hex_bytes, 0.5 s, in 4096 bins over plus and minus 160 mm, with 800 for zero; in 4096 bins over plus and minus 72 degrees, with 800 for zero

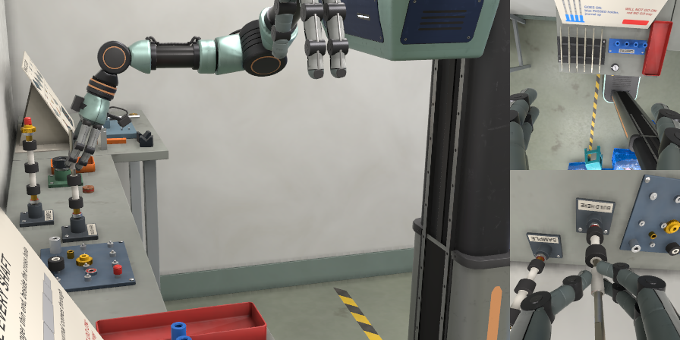R -383 417 1509, -37 91 -17, 42 0 -91, 4, tips 0 -11 146, 12 10 147, -12 10 147. L 49 97 776, 0 100 0, -27 0 96, 126, tips 0 75 145, 12 -74 147, -12 -74 147. Base. Camera 1436, 0 28 96, 100 0 0

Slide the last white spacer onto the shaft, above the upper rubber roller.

8318028617FE7F7802EBA80079681580086680E80086A8118057FD803800800800000800800800800800800800800800800800800
